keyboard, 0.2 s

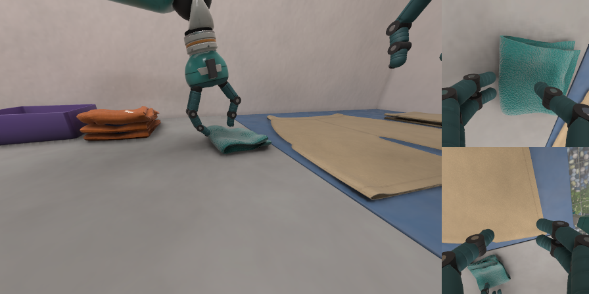R 293 -42 244, -1 100 0, -1 0 -100, 53, tips 0 -36 145, 12 34 147, -12 34 146. L -8 87 346, 19 98 7, 91 -20 35, 48, tips 0 33 145, 12 -32 146, -12 -32 147. Base. Head 3 23. Camera 140, 0 39 92, 100 0 0

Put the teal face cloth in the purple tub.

L> f6 s1
